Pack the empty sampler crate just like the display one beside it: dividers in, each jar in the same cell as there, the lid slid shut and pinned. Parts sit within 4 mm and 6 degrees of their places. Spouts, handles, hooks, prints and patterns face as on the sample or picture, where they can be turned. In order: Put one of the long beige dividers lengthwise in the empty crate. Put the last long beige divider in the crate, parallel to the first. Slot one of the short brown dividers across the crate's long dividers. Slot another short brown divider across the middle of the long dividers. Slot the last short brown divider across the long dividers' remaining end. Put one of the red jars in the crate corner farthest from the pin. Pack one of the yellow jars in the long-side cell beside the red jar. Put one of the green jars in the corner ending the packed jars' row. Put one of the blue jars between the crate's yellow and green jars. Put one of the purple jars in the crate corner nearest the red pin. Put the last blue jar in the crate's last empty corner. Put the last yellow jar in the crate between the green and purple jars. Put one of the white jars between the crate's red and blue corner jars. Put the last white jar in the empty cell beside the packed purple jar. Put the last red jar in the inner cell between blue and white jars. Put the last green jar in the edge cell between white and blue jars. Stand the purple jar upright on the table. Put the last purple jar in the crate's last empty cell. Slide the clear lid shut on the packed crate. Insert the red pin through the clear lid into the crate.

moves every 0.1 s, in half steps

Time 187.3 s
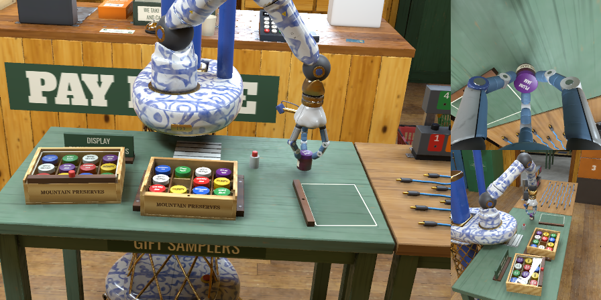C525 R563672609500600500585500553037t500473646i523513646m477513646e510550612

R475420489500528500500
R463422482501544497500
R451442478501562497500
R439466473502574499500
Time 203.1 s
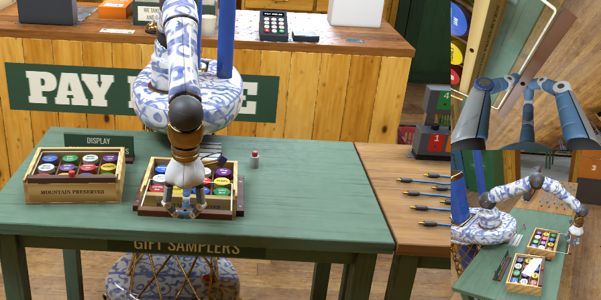C525 R482672520500600508498508400011t500481645i506509641m495509641e474567583

R501502548
R501500550
R499498551
R499498551504500501500
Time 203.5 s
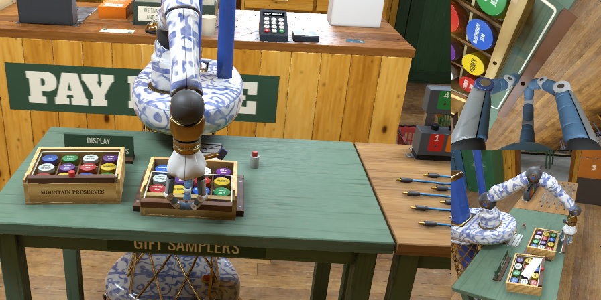C525 R482672531500600508498508400011t500481645i506509641m495509641e474559588

R501498550
R501500548
R500498546
R501498542
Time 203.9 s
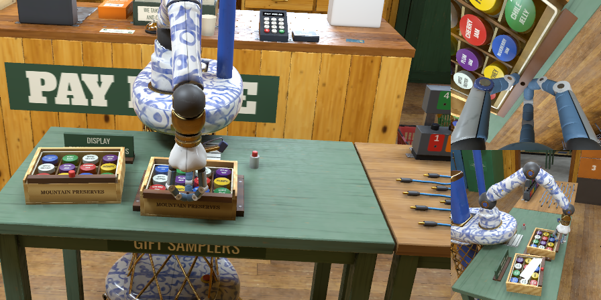C525 R483673541500600509498509400011t500481645i506509641m495509641e474554592

R502498533
R500498521
R500498513
hold
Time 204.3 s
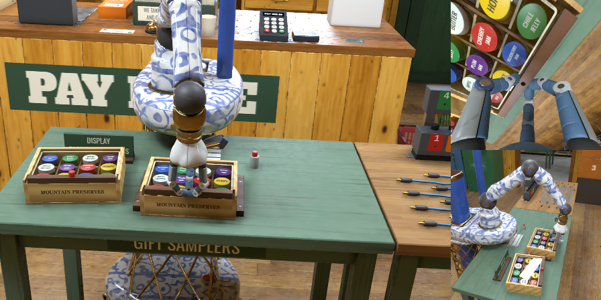C525 R483673544500600509498509400011t500482645i506510641m495510641e474551594

Rt500524487i482483484
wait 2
R499500503500500500500t500513494i490491493m510490493
Rt500500499i499500500m501500500
Rt500499500i501500500m499500500
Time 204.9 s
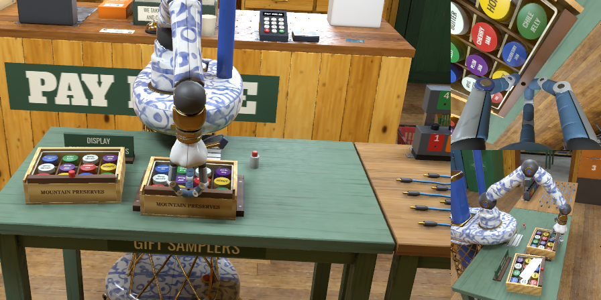C525 R483673544500600509498509400012t500481645i506510641m494510642e474551594

Rt500498500i501501500m499501500
Rt500498500i501500500m498500500
Rt500497500i502500500m498500500
Rt500496500i510502502m490502502
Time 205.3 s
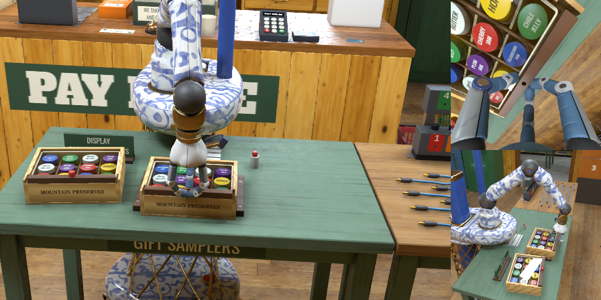C525 R483673545500600509498509400019t500477645i508512642m492512642e474551594

Rt500496501i514503504m486504504
Rt500497501i516504504m484504504
Rt500498501i509500503m490500503
Rm496498501
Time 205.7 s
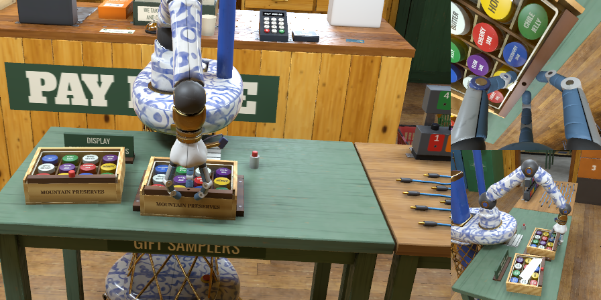C525 R483673545500600509498509400039t500474646i524515646m476515647e474551594

Ri500498500m500498500
Rt500499500i499499500
hold
R500494500
R500486500
R501474502
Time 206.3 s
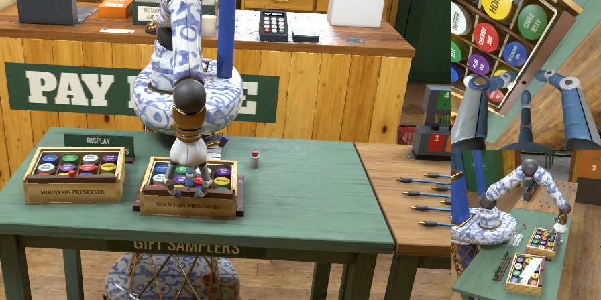C525 R483671545500600509498509400038t500473646i523513647m476514647e474550594

R503462503t500505498i493496497m507496497
R509462516500496500500t500502500i498499500m502499500
R519476534499488498500t500504499i495497498m505497498
R533490557499480498500t500510497i488493495m512493495
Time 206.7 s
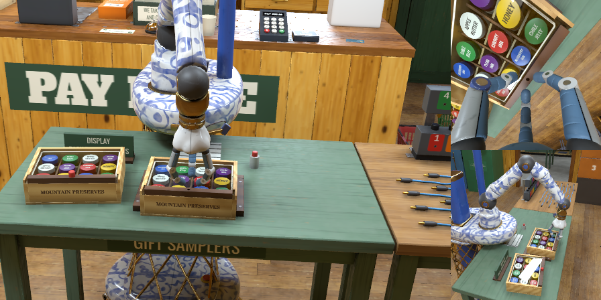C525 R485665548500600508501508400030t500476646i520511646m480512645e474545599

R548498579497474499500t500500501i499500500m500500501
R561498598497468499500t500504499i495497499m505497499
R564498608497466497500t500495502i508504503m493504503
R565498614499464496500m495503502
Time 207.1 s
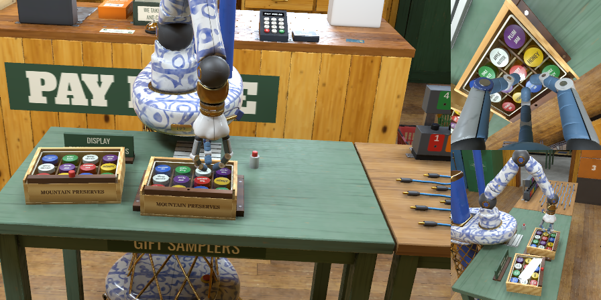C525 R495664564499600506520506402019t500480645i514508644m485508644e478537609

R565498614499462498500i506504502
R567498613497462499500
R567500613497464499500i501501501
R565502612497464499500
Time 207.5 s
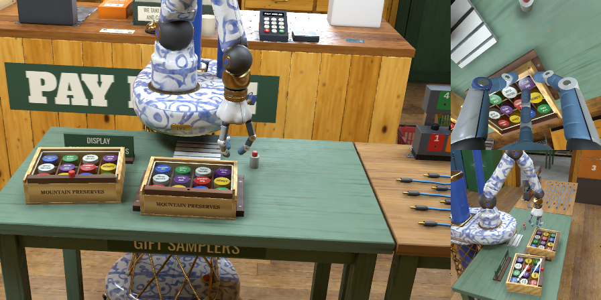C525 R511664591499600503549503413031t500476646i520512646m480512646e485531620

R564504610497464497500
R559508599497468497500
R549512581497474499500
R535514558500480500500
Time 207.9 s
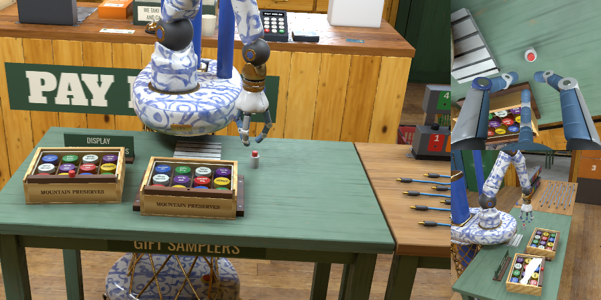C525 R524666612500600500568500426031t500476646i521512647m480512646e493530630

R520512536502488499500
R509506516
R504502505499498498500
hold
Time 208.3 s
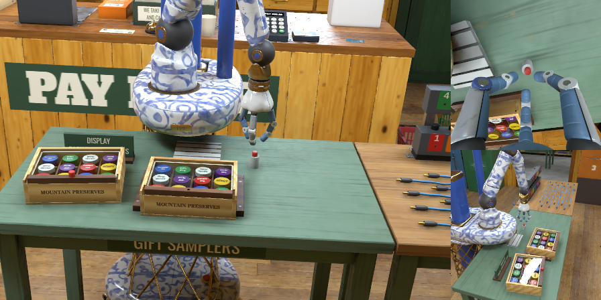C525 R527668617500600500572500431031t500476646i521512647m480512646e496531631

R498500501500500500500
hold
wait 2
R502500499
R504502499
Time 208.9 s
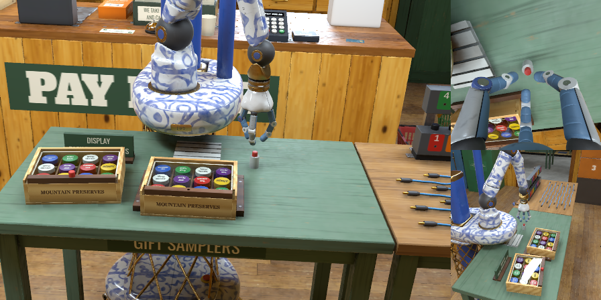C525 R527668617500600500572500431031t500476646i521512647m480512646e497531631

R504510499
R502518499
R502528499
R502534499
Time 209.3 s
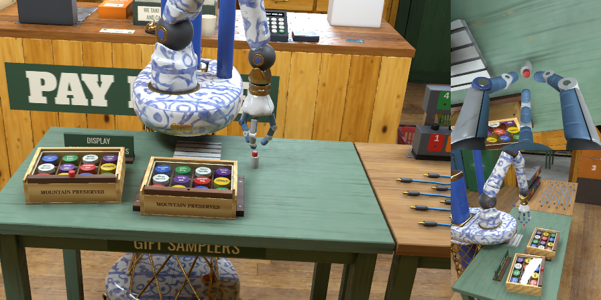C525 R527671617500600500572500430031t500476646i521512647m480512646e500533629

R500534500
R500530500t500502500i497498500m502499500
R500520500t500508500i493495500m507496500
R500512500i494496500m506497500
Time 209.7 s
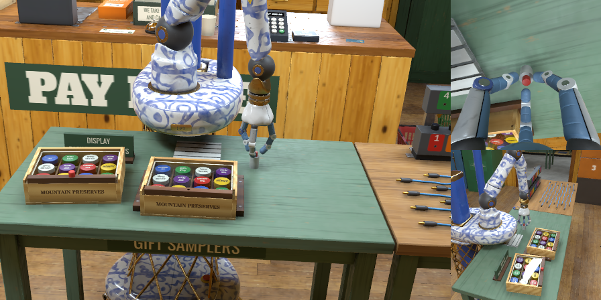C525 R528678617500600500572500430029t500478646i520511647m481511646e506538627

Rt500507497i490494495m509495496
Rt500501500i498499500m501499500
Rt500503501i497499501m502498501
Rt500504498i494497497m506497497
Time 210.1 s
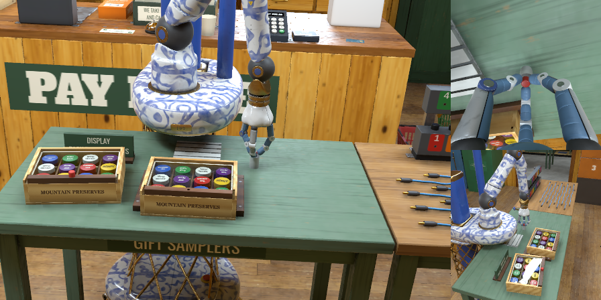C525 R528679617500600500572500431015t500485646i513507646m486508646e506538626

Rt500516492i480488487m521488487
Rt500523486i472484478m528484478
Rt500521488i474486481m526485481
R500492500t500520488i475486481
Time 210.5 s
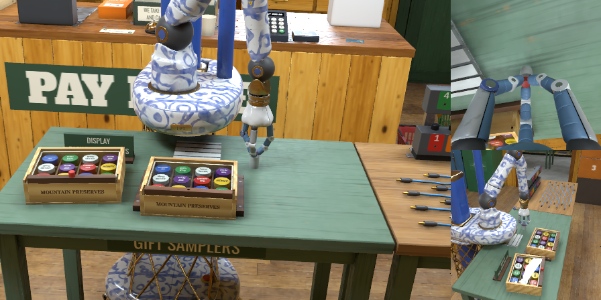C525 R528679617500600500572500431009t500488645i510506645m489506645e506538626

R500482500t500519489i476486482m525486482
R498460501
R497438497
R492422488t500518489i477487483m524486483
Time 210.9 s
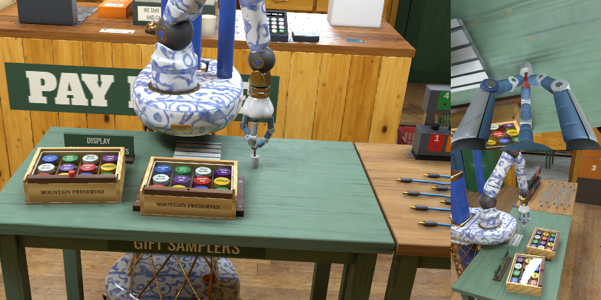C525 R527670617501600500572500431009t500488645i511506645m489506645e499533630

R486420477
R473438454
R457462430m523486483
R446482408
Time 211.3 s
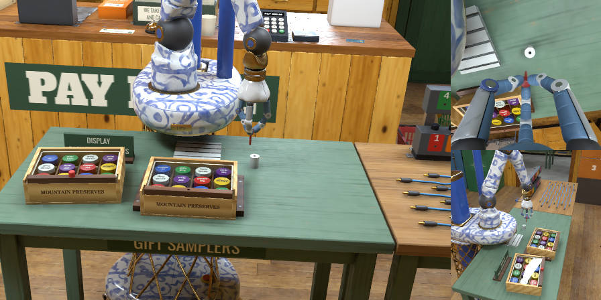C525 R523658610501600500572499431009t500488645i511505645m489507645e485526633

R438494396
R431500390
R431500388500500500500
R431502388
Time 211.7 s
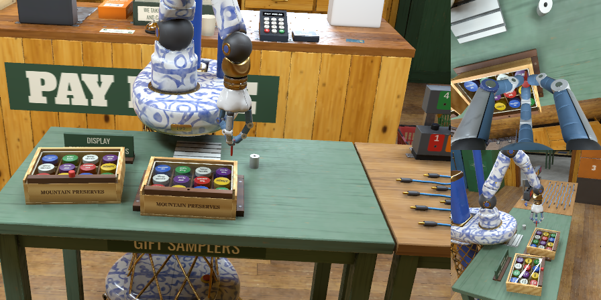C525 R509657588500600501572500430009t500488645i511505645m489507645e479529623

R431502388
R431500388
R433500387
R438502396i476489483m523485482
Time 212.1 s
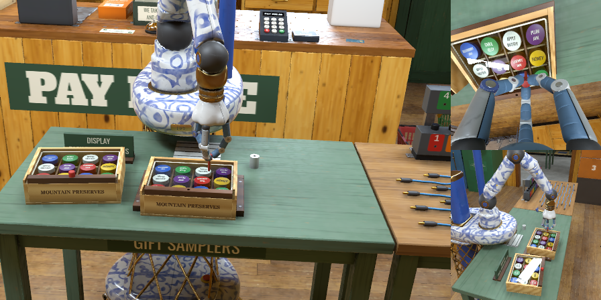C525 R493657561500600501572500431009t500488645i511505645m489507645e472534612

R446502410
R460500433
R473500456
R486500477
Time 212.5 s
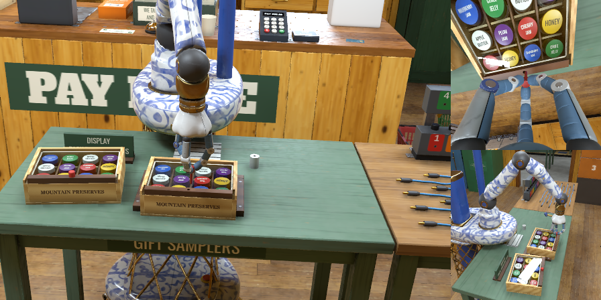C525 R484657546500600501572501431009t500488645i510506645m489506645e468540604

hold
R497500499
R500500500
hold
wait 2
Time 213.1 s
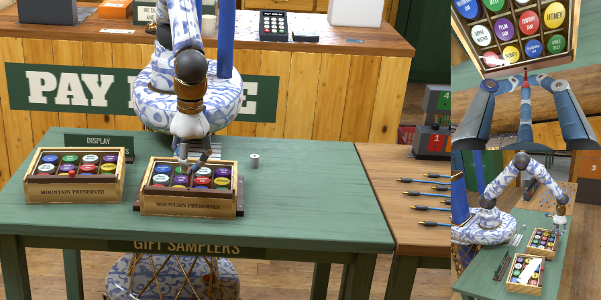C525 R483657545500600500572500431009t500488645i510506645m489506645e467540603

hold
R499502503
R499506503498500501500
R499508503497500499500
R499508503
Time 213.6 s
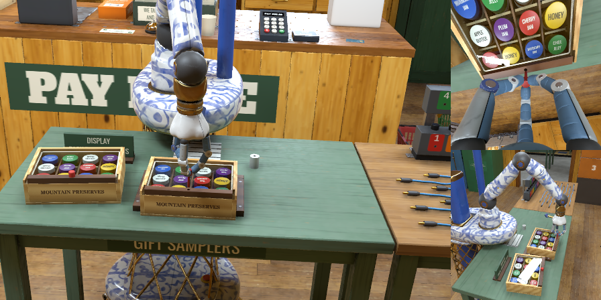C525 R483658546500600499572499431009t500488645i510506645m489506645e467540603

R499508503
R501510502498500501500
R500514500
R500512500
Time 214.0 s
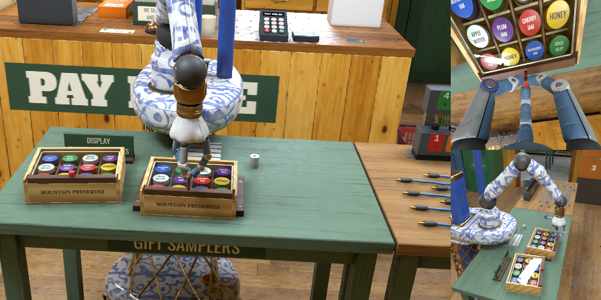C525 R483661546500600499572499431009t500488645i510506645m489506645e468541603

R500508500
hold
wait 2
R500502500
R500506500
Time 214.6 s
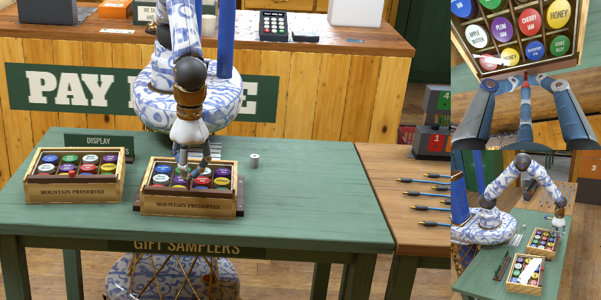C525 R483662546500600498572499431009t500488645i510506645m489506645e468541602

R500512500
R500520500
R500524500
R500524500
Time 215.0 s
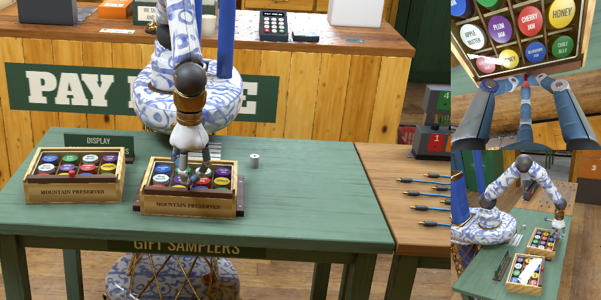C525 R483665546500600499572499430009t500488645i510506645m489506645e468543600

R500522500
R500522500i477489484m524485481
R500516500
hold
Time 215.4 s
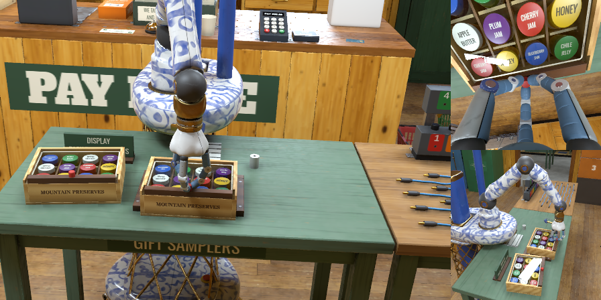C525 R483669545500600498572499430009t500488645i510506645m489506645e468545598

Rt500519488i476488483m525484481
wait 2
Rt500510495i487494493m514491492
R498504501t500500501i499500500m501500500
R498502501t500499500i501500500m499500500
Rt500499500i501501500m499500500
R500502500t500498499i501501499m499500499
R500498500t500498499i501501499m498501499
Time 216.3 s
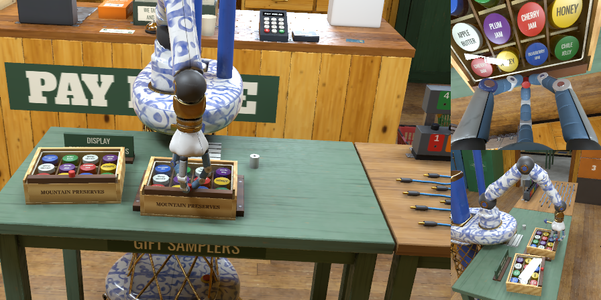C525 R483669546500600498572499430014t500485645i513507645m486507645e468545598

R500492500t500496500i503502500m497502500
R500482500t500498500i502501500
R500460500t500492501i508504501m493504501
R500436500t500486501i513507501m488507501
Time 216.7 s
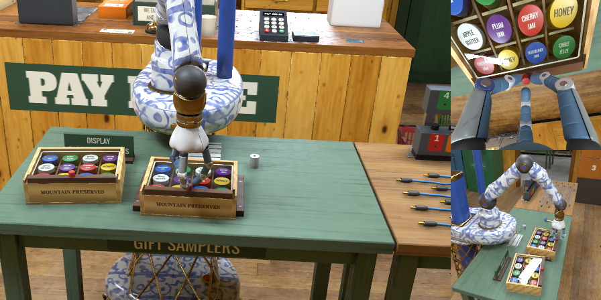C525 R483665545500600498572499431022t500481645i516509645m483510645e468543600

R500420500t500482501i516509501m485509501
R500418500t500487501i512507501
R500434500
R500458500m497502500
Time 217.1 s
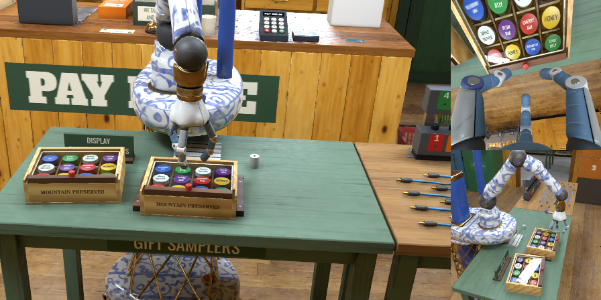C525 R483649546500600498572499430056t500463646i531518646m469518646e467536609

R499480498t500499500
Rt500499500i501501500
R500500500
hold
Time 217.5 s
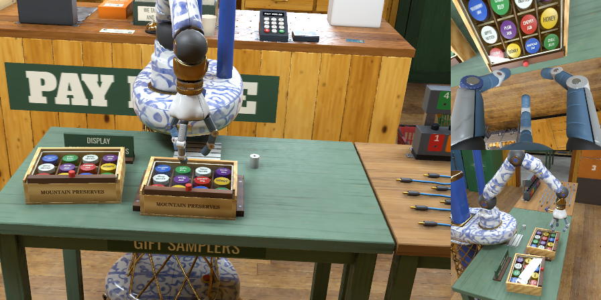C525 R483646545500600498572499430059t500462647i533519646m467519646e467535610

hold
hold
hold
hold
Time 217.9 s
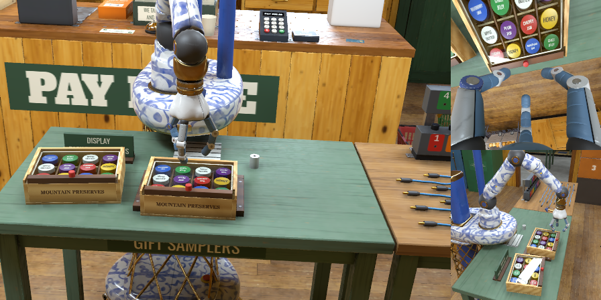C525 R483646546500600498572499430059t500462647i533519646m467519646e467535610

hold
hold
hold
hold
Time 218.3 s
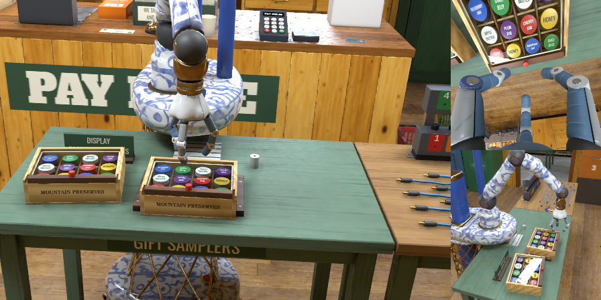C525 R483646546500600498572499430059t500462647i533519646m467519646e467535610

done
